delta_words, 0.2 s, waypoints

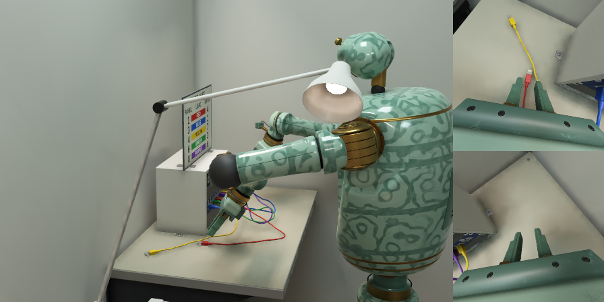R 115 582 2069, -39 87 31, 61 -1 79, 26. L -41 664 1656, -57 82 1, 4 1 100, 25. Base. Camera 1534, 0 24 97, 100 0 0

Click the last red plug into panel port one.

R up 1 near 1 L left 13 down 27 tipaway 0 B500500500
